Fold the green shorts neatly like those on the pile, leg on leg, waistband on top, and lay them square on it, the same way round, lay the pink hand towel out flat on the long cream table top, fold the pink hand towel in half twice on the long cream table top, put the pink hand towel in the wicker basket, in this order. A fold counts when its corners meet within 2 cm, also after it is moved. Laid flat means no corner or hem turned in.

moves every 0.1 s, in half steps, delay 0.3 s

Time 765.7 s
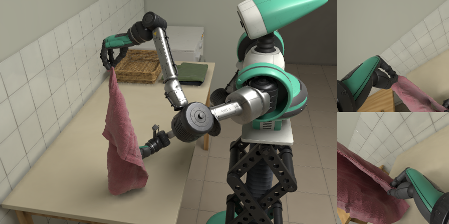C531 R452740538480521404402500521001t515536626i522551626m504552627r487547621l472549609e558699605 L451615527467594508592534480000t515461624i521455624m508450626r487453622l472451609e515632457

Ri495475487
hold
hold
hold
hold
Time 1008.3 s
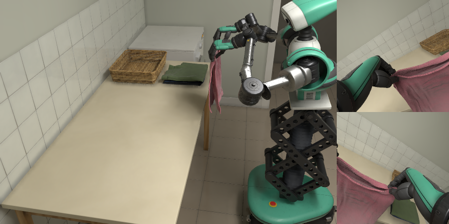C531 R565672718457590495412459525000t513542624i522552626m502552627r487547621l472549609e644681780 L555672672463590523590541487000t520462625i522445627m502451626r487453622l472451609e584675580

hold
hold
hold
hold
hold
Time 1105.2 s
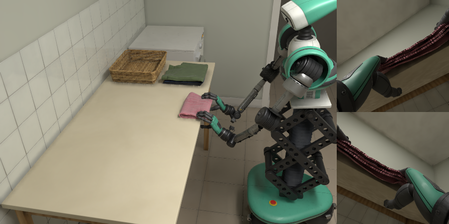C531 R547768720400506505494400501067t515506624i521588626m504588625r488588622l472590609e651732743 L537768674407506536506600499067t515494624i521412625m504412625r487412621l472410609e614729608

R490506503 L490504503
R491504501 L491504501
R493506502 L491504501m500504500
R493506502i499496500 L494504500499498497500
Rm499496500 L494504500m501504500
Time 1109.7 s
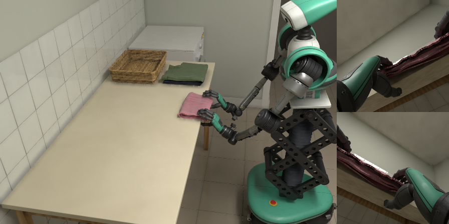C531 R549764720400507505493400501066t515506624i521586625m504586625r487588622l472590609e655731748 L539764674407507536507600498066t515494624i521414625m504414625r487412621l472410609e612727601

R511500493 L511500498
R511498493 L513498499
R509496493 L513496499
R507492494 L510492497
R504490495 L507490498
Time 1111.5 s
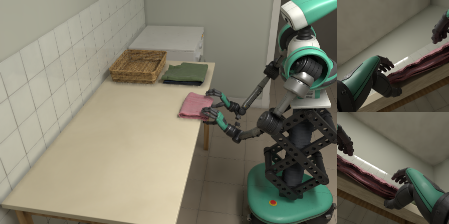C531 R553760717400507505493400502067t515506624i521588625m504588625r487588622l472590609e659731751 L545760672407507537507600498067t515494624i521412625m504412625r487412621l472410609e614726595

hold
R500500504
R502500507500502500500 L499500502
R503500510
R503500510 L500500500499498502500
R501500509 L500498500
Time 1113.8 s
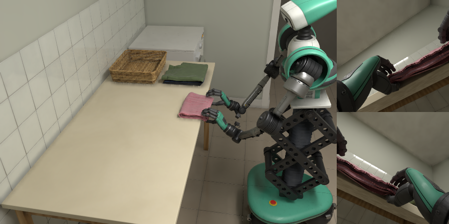C531 R554760720400507506493400502035t515522624i521572625m504572625r487572622l473574609e660730753 L544760673407507536507600498035t515478624i521428626m504428625r487426622l473426609e613726595

R500498500t500504500i500497500m500499500r500497500l500497500 Lt500496499i500503499m500502499r500504500l500504500
Rt500499500i500501500r500502500l500502500 Lt500502500i500499500m500500501r500498500l500498500
R500498500 L500498500
R500496500 L500496500
R500494500
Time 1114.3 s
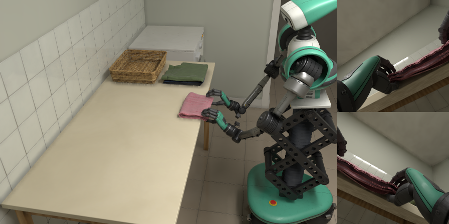C531 R554760720400507506493400502030t515525624i521568625m504570625r487568622l473571609e660730753 L544760673407507536507600498028t515474624i521432625m504431625r487432622l472430609e613726595

L500496500m500500499
R500496500 L500496500
R500496500 L500496500
R502496501 L500496500
R503496499 L503494499
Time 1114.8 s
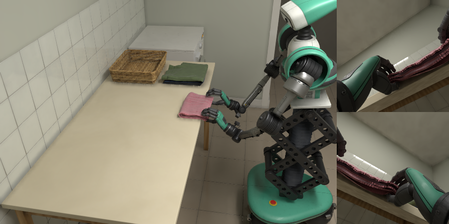C531 R554759720400507506493400502031t515524624i521570625m504570625r487570622l473572609e660730753 L544759673407507536507600498031t515476624i521431625m504430626r487430622l472428609e613726594

R503496499
R501496498
R500496500 L502498501
L502496501
R502498501
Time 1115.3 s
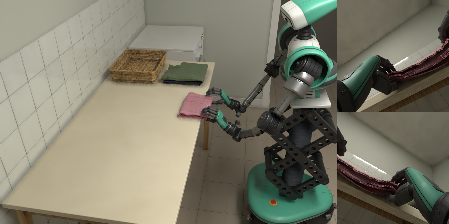C531 R554758720400507506493400502031t515524624i521570625m504570625r487570622l473572609e660730754 L545758672407507536507600498031t515477624i521431625m504430625r487430622l472428609e613726593

hold
hold
hold
hold
hold
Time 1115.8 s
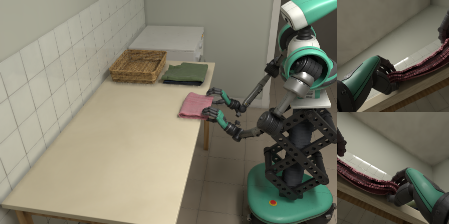C531 R555758720400507506493400502031t515524624i521570625m504570625r487570622l473572609e661729754 L545758673407507536507600498031t515477624i521431625m504430625r487430622l472428609e613726593

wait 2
Rt500504500i500496500m500495500r500495500l500495500 Lt500496500i500504500m500504500r500505500l500505500
hold
Ri500496500m500495500r500495500l500495500 Lm500504500r500505500l500505500
R501500498t500503500i500496500m500495500r500495500l500495500 Lt500497500i500504500m500504500r500505500l500506500
Rt500503500i500496500m500495500r500495500l500495500 Lt500497500m500504500r500505500l500506500
Rt500503500i500496500m500495500r500495500l500494500 Lt500497500i500504500m500504500r500505500l500506500
Rt500504500i500496500m500495500r500495500l500494500 Lt499497500i500504500m500504500r500505500l500506500
Rt500504500i500496500m500495500r500495500l500494500 Lt499496500i500504500m500504500r500505500l500506500
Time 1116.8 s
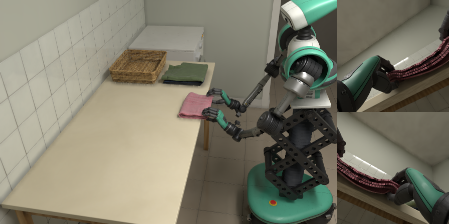C531 R555758720400507506493400502020t515528624i521564625m504563625r487563622l472565609e661729754 L545758673407507536507600498021t515472624i521436625m504436625r487437622l472435610e613726593

Rt500504500i500495500m500495500r500495500l500494500 Li500504500m500505500r500505500l501506500
Rt500505500i500495500m500494500r500494500l500494500 Lt500495500i500505500m500505500r500505500l501506500
Rt500506500i500494500m500494500r500494500l500494500 Lt500495500i500505500m500505500r500506500l500506500
Rt500507500i500493500m500493499r500494500l501494500 Lt500494500i500506500m500506500r500506500l500505500
Rt500502499i500492499m500492498r500494500 Lt500498499i500507499m500506499r500506500
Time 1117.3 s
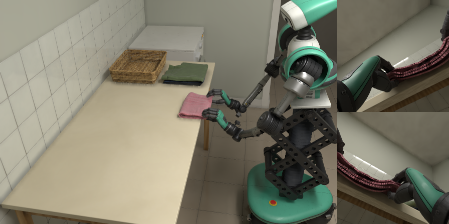C531 R555758720400507506493400502012t515531625i521559626m504557626r487555622l472556610e661729754 L545758673407507536507600498013t515469624i521440626m504441626r487444622l472445610e613726593

Ri500491498m501492498 Li500509499m500507499
Rt500509498i500494498m501496498 Li500509498m500508499
Rt501517497i499494498m501496498 Li499508498m500507499
Rt501522495i499492497m500495497 Lt500487498i499505498m500503498
Rt502523493i499489496m500493496 Lt501481496i499507497m501503497
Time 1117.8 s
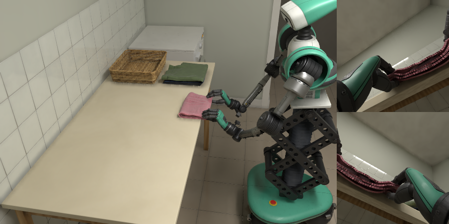C531 R555758720400507506493400502010t515527626i521553626m504551627r487548622l473549610e661729754 L545758673407507536507600498011t515473625i522446626m504447626r487452622l472451610e613726593

Rt502523493 Lt502476494i499509497m501505497
Rm501492496 Li499511496
hold
L500502500t501478494i499512496
R500502500
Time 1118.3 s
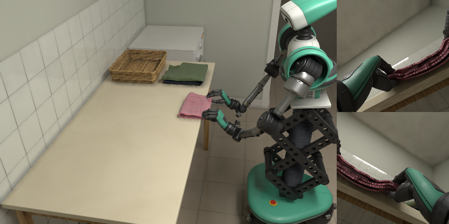C531 R555758720400507506493400501007t515531626i522555627m503553627r487548623l473549610e661729754 L545758673407507536507600498009t515471626i522447626m504448627r487452622l472451610e613726593

R500504500500498500500 L502502501
Lm500508496
R500502500 Lt501477493
L500502500
hold
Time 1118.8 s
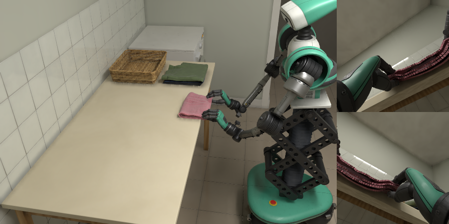C531 R555758720400507505493400501007t515531626i522555627m504553627r487548623l473549610e660729754 L545758673407507536507600498008t515471626i523448626m504447627r487452623l472451610e613726593

hold
R500502500
hold
R500500500
hold
R500500500
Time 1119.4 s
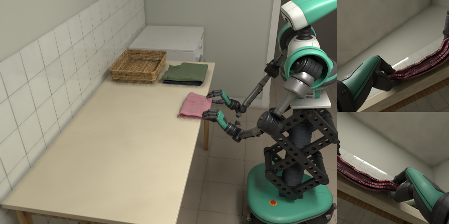C531 R555759720400507505493400501007t515531626i522555627m504553627r487548623l473549610e660729754 L545759673407507536507600498008t515471626i523448626m503448627r487452623l472451610e613726594

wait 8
R500496500499500497500 L500494500501500496500
R500490500498500495500 L500488500500500494500
R499482502497500490500 L498482499499498491500
R497474503497500490500 L494476498499498491500
R497472503497500486500 L494470500499500487500
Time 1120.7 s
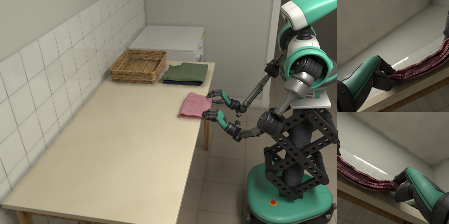C531 R555758720400508505492400502007t515531626i522555627m504553627r487548623l473549610e661729754 L545758673407508536509600499008t515471626i523448626m503448627r487452623l472451610e613726593

R495472502496500482500 L492470499498500482500
R492468504496500482500 L489468500496500482500
R488466504496500482500 L485466501494500481500
R483464504497500480500 L482462502497500480500
R482462504497500480500 L482462502497500480500
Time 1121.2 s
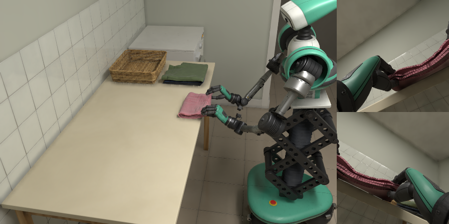C531 R554752721402522505479402505007t515531626i522554627m504553627r487547622l473549610e665726761 L544752672409521535521598497008t515471626i523448626m503448627r487452622l472451610e613722585

R483464504495500479500 L482464502497500480500i498511496
R483466504495500479500 L482466502495500479500e486476480
R482466504496500482500 L480466503494500481500i498511496
R477464504496500482500 L478466502496500482500m502508497
R474464505495500479500 L478466502497500480500
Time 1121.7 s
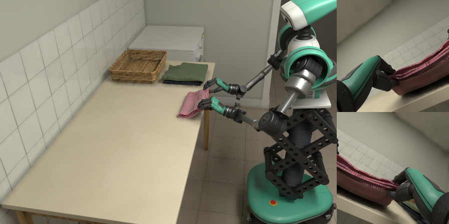C531 R550743722408540503460409509007t515531626i522554626m504553627r487547622l473549610e668722767 L539743673415540534540592493008t515472626i522449626m503448626r487452622l472451610e611717578

R477466504495500479500 L477464504497500480500
R477466504496500482500 L475464503496500482500t501475493i498511496
R474466505496500482500 L473466503496500482500
R474466505496500482500 L473468503496500482500
R475468503496500482500 L473466503496500482500e476470502
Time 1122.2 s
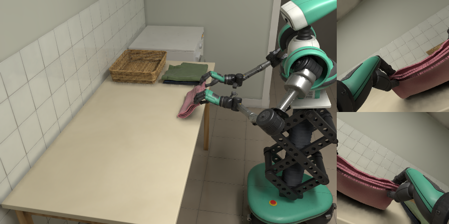C531 R544735723417556501444418512007t515531626i522554626m504552627r487547622l473549610e666719770 L533734674424556533556582489008t515472626i522450626m505450626r487452622l472451610e607711574

R473470503496500483500 L473466503496500483500
R473470503497500486500 L473468505497500486500
R473472505497500486500 L473472505499500487500
R470472506497500486500 L471472504499500487500
R470470506499500487500 L471470504497500486500
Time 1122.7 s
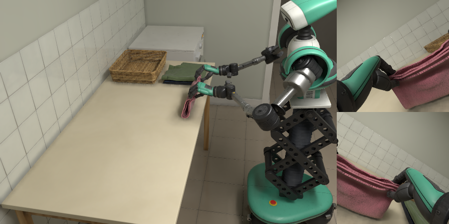C531 R537726724427569499432428515007t515531626i522554626m504552627r487547622l473549610e658714773 L526726675434569530568572486008t515473626i523450626m505450626r487452622l472451610e602705574

R473470505499500487500e462472505 L471470504497500486500m500507497
R473468503497500486500 L474468501497500486500
R475468503497500486500 L476466502498500489500
R480464503497500490500 L478464500499500491500
R482464502498500493500 L483464500498500493500t502473492e483472506
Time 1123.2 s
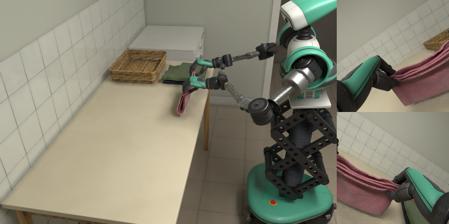C531 R529719725436577497424438516007t515531626i522553626m504552626r487547622l473549610e648708774 L519719676443577529577562484008t515473626i523450626m504450626r487452622l472451610e596699577

R485462499500500496500 L485462499498500495500e485470505
R485462499500500496500 L486462497498500495500
R485460501500500496500 L486462497500500494500
R487462500500500494500 L486464497500500494500
R485462499500500496500 L484462498
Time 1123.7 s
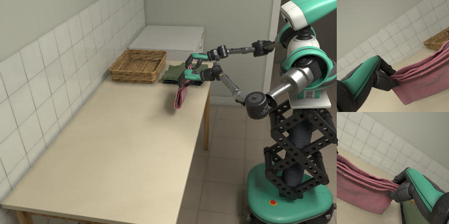C531 R524710725443582496419444517007t515531626i522553626m504552626r487547622l473549610e640702773 L514710677449582527581556483008t515473626i523450625m504450626r487452622l472451610e592692579

R485464499499500497500 L484462496499500497500
R486464497 L484462496
R484462496 L486462497
R484464496 L485464494
R485464494 L485464494
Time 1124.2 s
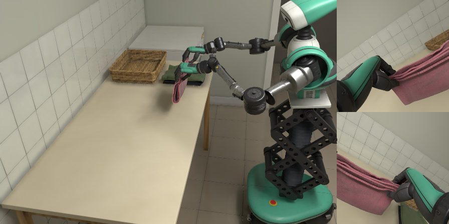C531 R520700725446584495417447518007t515530626i522553626m504552626r487547622l473549610e634698772 L510700676452584527583553483008t515473626i523451625m504450626r487452622l472451610e589687580

R485464494e478480492 L485464494
R484464496e479478492 L485466494e493478502
R486470497 L486468492
R489474496 L488474493
R493480497 L493482495
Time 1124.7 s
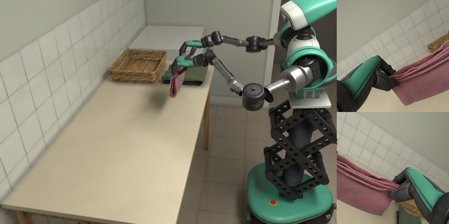C531 R516690724446584495417447518007t515530626i522553626m504552626r487547622l473549610e628694769 L506690675452584527583553483008t515473626i523451625m504450626r487452622l472451610e588683582

R494484498 L494486498
hold
R500498500
hold
hold
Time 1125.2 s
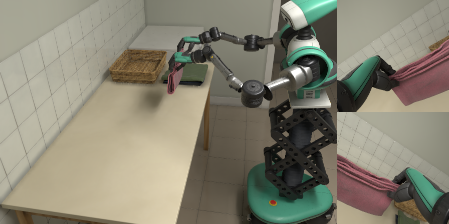C531 R513685723446584495417447518007t515530626i522553626m504552626r487547622l473549610e625691767 L503685674452584527583553482008t515473627i523451625m504450626r487452622l472451610e587679582

hold
L501498498
hold
hold
hold
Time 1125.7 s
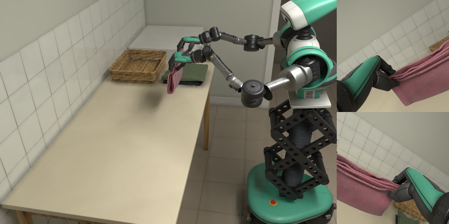C531 R513685723445584495417447518007t515530626i522553626m504552626r487547622l473549610e625691767 L503685674452584527583553483008t515473627i523451625m504450626r487452622l472451610e586679583

hold
hold
hold
hold
hold
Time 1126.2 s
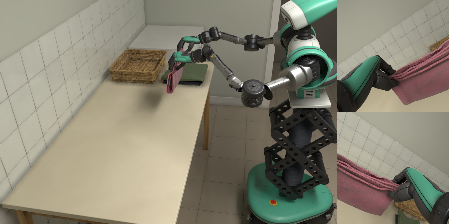C531 R513685723445584495417447518007t515530626i522553626m504552626r487547622l473549610e625691767 L503685674452584527583553483008t515473627i523451625m504450626r487452622l472451610e587679582

hold
B501499500
B503495500
B507488500
B511481500
B515474499
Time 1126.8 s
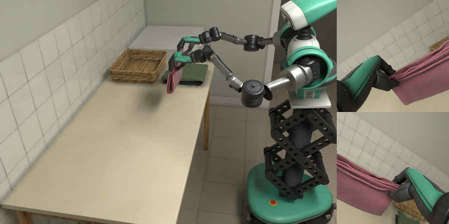C531 R513685723445584495417447518007t515530626i522553626m504552626r487547622l473549610e625691767 L503685674452584527583553483008t515473627i523451625m504450626r487452622l472451610e586679583

B519468499
B523462499
B526456499
B529452499
B531448499
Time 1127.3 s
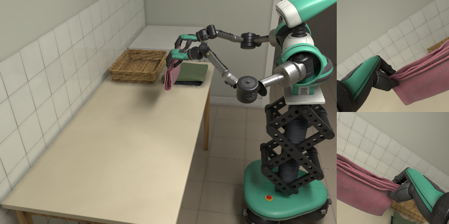C531 R509685735445584496417447518007t515530626i522553626m504552626r487547622l473549610e620691780 L499685686452583527583553482008t515473627i523451625m504450626r487452622l472451610e582679595

B533444499
B534441499
B535440499
B536440498
B537439498
